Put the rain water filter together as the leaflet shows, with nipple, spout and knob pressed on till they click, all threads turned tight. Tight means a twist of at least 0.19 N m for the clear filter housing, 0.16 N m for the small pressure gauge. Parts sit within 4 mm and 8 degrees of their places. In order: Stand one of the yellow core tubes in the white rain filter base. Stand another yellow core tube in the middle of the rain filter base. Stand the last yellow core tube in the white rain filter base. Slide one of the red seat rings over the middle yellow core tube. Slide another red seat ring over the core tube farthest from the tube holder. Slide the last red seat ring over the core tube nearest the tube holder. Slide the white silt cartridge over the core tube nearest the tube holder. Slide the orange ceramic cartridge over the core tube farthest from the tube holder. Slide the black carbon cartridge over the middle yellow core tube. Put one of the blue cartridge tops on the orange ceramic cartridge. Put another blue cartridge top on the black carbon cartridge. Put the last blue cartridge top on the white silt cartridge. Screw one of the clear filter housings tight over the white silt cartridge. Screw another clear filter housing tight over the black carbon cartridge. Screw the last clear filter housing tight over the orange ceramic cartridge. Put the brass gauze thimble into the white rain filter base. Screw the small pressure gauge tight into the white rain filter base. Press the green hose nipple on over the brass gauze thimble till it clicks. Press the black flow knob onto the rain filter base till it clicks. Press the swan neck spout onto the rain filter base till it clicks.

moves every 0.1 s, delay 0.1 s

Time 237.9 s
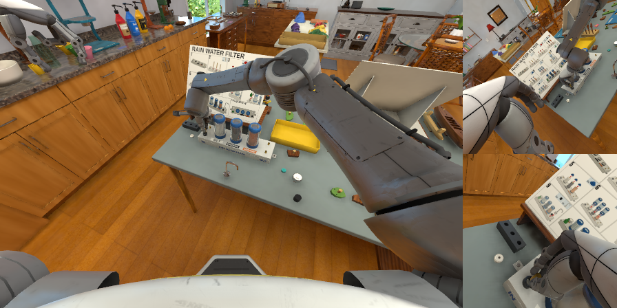C550 R466626399503600499500501600004t517538634i525558635m507560635r489545562e535537334 L387539364500600500430500429061t512488634i526410635m506410635r489457571e357507263 E500550

R497504500495500487500t498507498
R497504499495500489500t498507498
R500502498t498507498
R501501499t498507498
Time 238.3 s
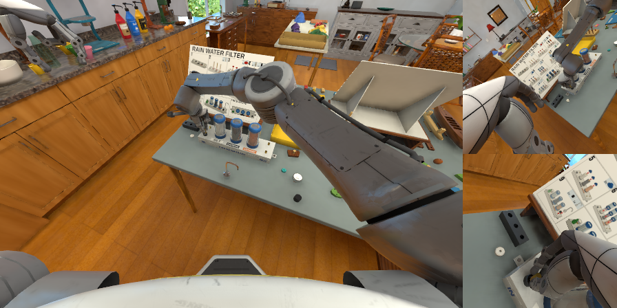C550 R465628399519598492500508600004t517538634i526558635m507560635r489545562e524544331 L387539364500600500430500429061t512488634i526410635m506410635r489457571e358507263 E500550

R501501500t498507498
R499501499t498507498
R499500500t498507498
R500500500502500502500t498507498
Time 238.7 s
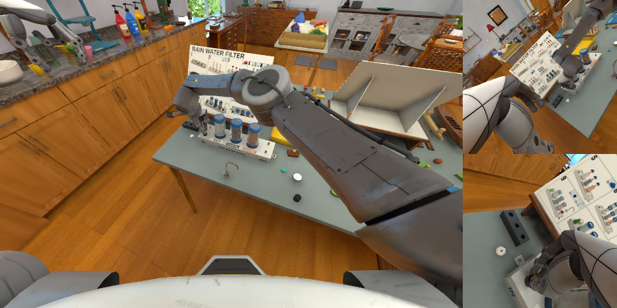C550 R464629399519598492500508600004t517538634i526558635m507560635r489545562e522545330 L387539364500600500430500429061t512488634i526410635m506410635r489457571e357507264 E500550

R503500498504500508500t498507498
R506499497505500512500t498508498
R508498496505500513500t498508498
R506499497504500511500t499508498i499498500m500496499
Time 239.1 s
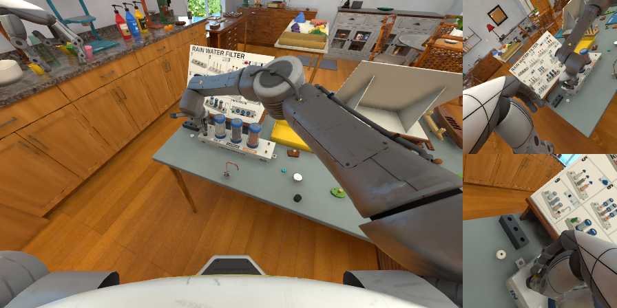C550 R465629399507600498500503600005t516538635i526558635m507559635r489545562e529542332 L388539364500600500430500429061t512488634i526410635m506410635r489457571e357507263 E500550

R503502498t499508498
Rt499508497i499497499
R501501498t499508497m499496498
Rt499508497
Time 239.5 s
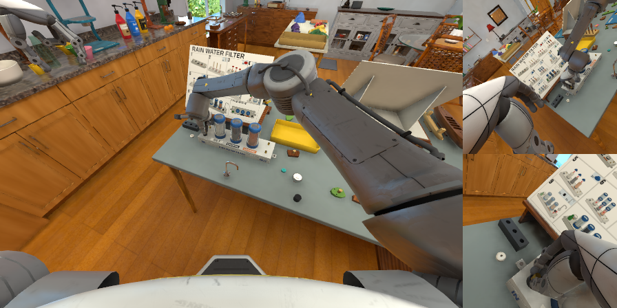C550 R466630399500600500500500600005t516538634i526559636m507559636r489545562e534540334 L387539364500600500430500429061t512488634i526410635m506410635r489457571e357507263 E500550

Rt499508498
Rt498508498
Rt498508497
Rt499506498i500498499m500497498
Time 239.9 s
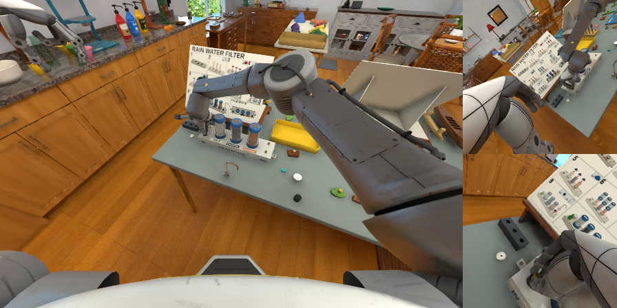C550 R466630399500600500500500600004t516538634i526559636m507559635r489545562e534540334 L387539364500600500430500429061t512488634i526410635m506410635r489457571e357507263 E500550

Rt500502500i500499500m500499500
R501498499t500499500i500501500m500501500
hold
Rt500499500i500501500m500501500
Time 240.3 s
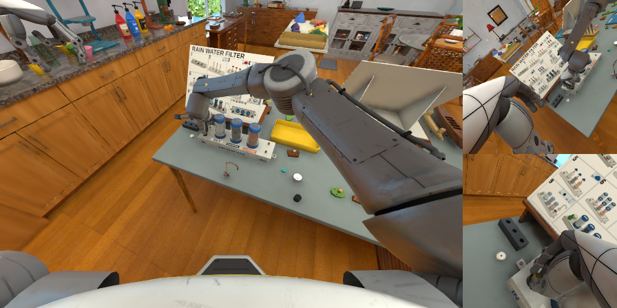C550 R466630399500600500500500600007t516537634i526560636m507560635r489545562e534540334 L387539364500600500430500429061t512488634i526410635m506410635r489457571e357507263 E500550

Rt500499500i500501500m500501500
R501497498t500497500i500503500m500503500
R501486498500502500500t499494500i499508500m500508500r500499503
R501472499500505500500t499492500i500511500m500510500r500499505
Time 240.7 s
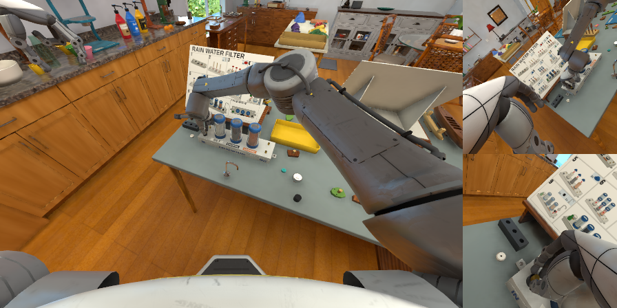C550 R466629399500600500500500600011t516535634i526562636m507563635r489545562e534539334 L387539364500600500430500429061t512488634i526410635m506410635r489457571e357507263 E500550

R502458498500509500500t498490500i500512500m500511500r500499506
R504448497500513501500t498490500i500512500m500511500r500499505
R506444496500516501500t498489500i500511500m500511500r500499504
R507444495499517500500t498490500i500510500m500511500
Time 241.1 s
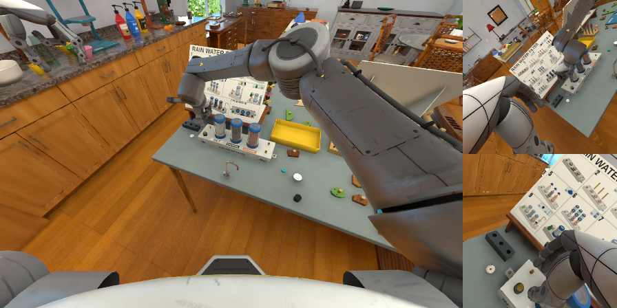C550 R466611398499600500515500599038t514523634i526577636m507577635r489544570e535529333 L387539364500600500430500429061t512488634i526410635m506410635r489457571e357507263 E500550

R509444495499517500500t499494500m500507500
R511444494499518500500t500498500
R514445492499519500500
R516446490499520500500
